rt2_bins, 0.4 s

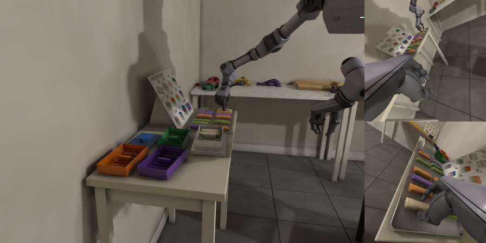R 264 -626 27, 3 4 -100, 77 63 5, 16, tips 15 25 124, 22 68 125, 5 43 74, -11 40 66, -27 38 59. L 299 141 125, 1 -4 -100, -14 99 -4, 22, tips 15 -28 124, 22 -65 126, 5 -65 125, -11 -40 66, -27 -38 59. Base. Camera 1133 867 455, -35 -89 -29, -93 37 0

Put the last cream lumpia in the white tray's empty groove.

0 128 128 127 128 128 128 219 128 130 128 128 126 128 128 128 128 128 128 128 128 128 128 128 128 128 128 128 128 199 128 128 128 128 128 128 128 128 128 128 128 128 128 128 128 128 128 128
